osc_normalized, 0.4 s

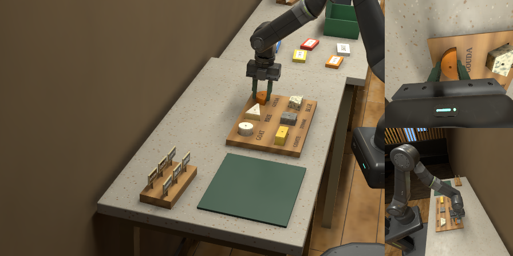R 466 -254 40, 0 0 -100, -95 32 0, 37. Base. Camera 757 1748 991, -2 -88 -48, -100 1 3

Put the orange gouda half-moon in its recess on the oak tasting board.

[0.003, 0.002, 0.001, 0.000, 0.000, 0.000, 0.03, 0.000, 0.000, 0.000]
